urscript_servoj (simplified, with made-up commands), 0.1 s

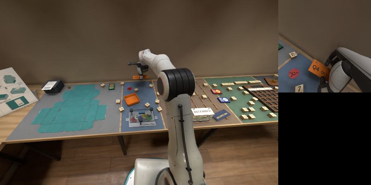R joints -12 35 73 -16 41 -2, 815 178 870, 0 0 -100, 99 12 0, 29, tips 22 32 158, 23 101 159, 9 64 89, -14 60 80, -31 59 73. Torso joints 362. Base. Camera 24 160 1433, 72 2 -70, 3 -100 0
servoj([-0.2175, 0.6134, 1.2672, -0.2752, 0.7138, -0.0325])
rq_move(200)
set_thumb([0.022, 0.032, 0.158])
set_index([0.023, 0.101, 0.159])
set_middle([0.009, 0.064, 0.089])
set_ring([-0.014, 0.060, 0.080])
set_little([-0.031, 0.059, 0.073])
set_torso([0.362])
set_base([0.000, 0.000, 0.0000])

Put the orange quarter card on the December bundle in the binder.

servoj([-0.1793, 0.5290, 1.3216, -0.2427, 0.7520, -0.1109])
rq_move(228)
set_thumb([0.023, 0.039, 0.156])
set_index([0.024, 0.095, 0.158])
set_little([-0.030, 0.059, 0.073])
